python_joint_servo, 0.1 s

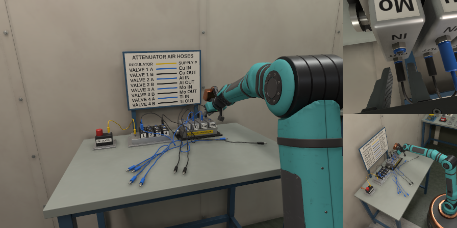R joints 18 11 93 41 30 -52, 911 -195 107, 81 9 -58, -11 99 -1, 24. Camera -80 308 380, 93 -27 -24, -29 -96 -4
arm.servo_j([0.310, 0.193, 1.630, 0.718, 0.526, -0.909])
arm.gripper.move(0.024)

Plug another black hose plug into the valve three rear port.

arm.servo_j([0.313, 0.184, 1.636, 0.731, 0.526, -0.920])
